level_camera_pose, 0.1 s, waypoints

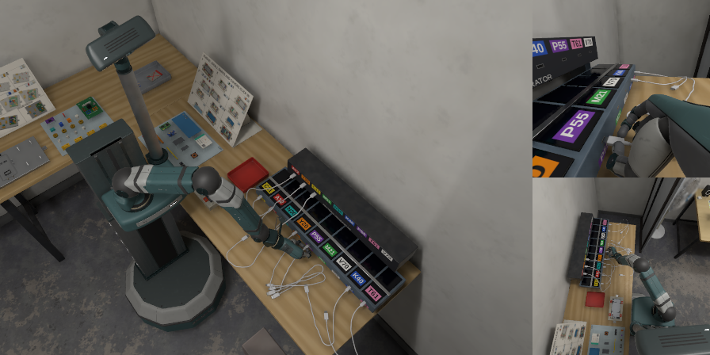R 117 1674 798, 57 72 39, 57 1 -82, 2, tips 18 34 106, 20 57 108, 6 46 62. Base. Camera 1703, -2 82 57, 100 3 0
R529919450557572539557501418002t500500500i500500500m500500500 B500500500

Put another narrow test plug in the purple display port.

R530919450558572539556500417001t501511494i501489494m500499501
